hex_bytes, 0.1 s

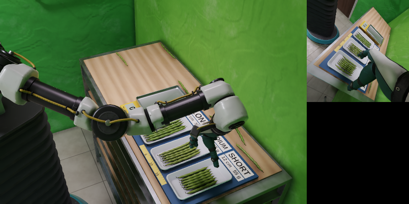R 161 783 671, 10 98 -18, -47 21 86, 96, tips 15 -12 123, 24 106 124, 6 106 126, -10 40 66, -21 39 59. Base. Camera 966, 0 65 76, 100 0 0

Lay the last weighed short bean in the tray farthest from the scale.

done
